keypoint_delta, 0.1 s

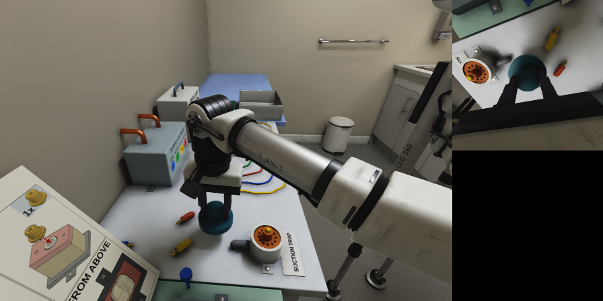R -27 354 323, 0 100 -1, -99 0 15, 41. Camera 438, -1 52 85, 100 1 0

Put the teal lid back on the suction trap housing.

R533462487489500508510500493
